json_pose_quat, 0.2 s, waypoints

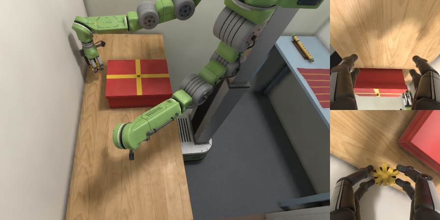R 636 -133 88, 0 0 -100, -56 83 0, 51, tips 19 -33 146, 18 34 146, -18 32 146, -18 -33 146. L 433 335 130, 0 -43 -90, 100 0 0, 125, tips 18 71 147, 18 -70 147, -18 -70 147, -18 70 147. Base. Camera 399 689 894, -14 -52 -84, -99 11 10
{"right": {"position": [0.636, -0.133, 0.088], "rotation": [0.001, 0.295, -0.955, 0.000], "gripper": 0.051, "thumb": [0.019, -0.033, 0.146], "index": [0.018, 0.034, 0.146], "middle": [-0.018, 0.032, 0.146], "ring": [-0.018, -0.033, 0.146]}, "left": {"position": [0.433, 0.335, 0.130], "rotation": [0.154, 0.690, 0.690, -0.157], "gripper": 0.125, "thumb": [0.018, 0.071, 0.147], "index": [0.018, -0.070, 0.147], "middle": [-0.018, -0.070, 0.147], "ring": [-0.018, 0.070, 0.147]}, "base": [0.000, 0.000, 0.000]}

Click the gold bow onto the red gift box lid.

{"right": {"position": [0.636, -0.132, 0.118], "rotation": [0.002, 0.264, -0.965, 0.000], "gripper": 0.036, "thumb": [0.019, -0.018, 0.142], "index": [0.018, 0.011, 0.140], "middle": [-0.018, 0.010, 0.140], "ring": [-0.018, -0.010, 0.140]}, "left": {"gripper": 0.124, "thumb": [0.018, 0.070, 0.147]}}
